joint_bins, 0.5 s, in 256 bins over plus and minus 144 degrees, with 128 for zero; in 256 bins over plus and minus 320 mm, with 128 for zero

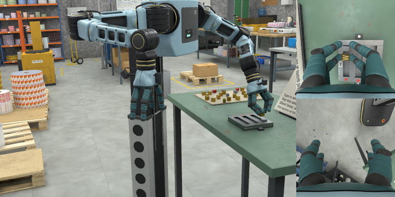R joints 91 147 -103 138 -100 82 82, 151 -482 1070, 0 0 -100, 0 100 0, 112, tips 19 -66 131, 19 66 131, -19 66 131, -19 -66 131. L joints 55 48 -94 117 34 -57 124, 416 97 933, 37 -23 -90, -73 -67 -13, 15, tips 19 16 131, 19 -15 131, -19 -16 131, -19 16 132. Torso joints 858. Base. Camera 627 -1361 1369, -46 85 -25, 88 46 -4

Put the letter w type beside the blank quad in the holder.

128 128 128 128 128 128 128 255 128 128 128 128 128 128 128 128 128 128 128 128 128 127 127 126 128 130 128 36 128 128 128 128 128 128 128 129 128 128 128 127 128 128 128 128
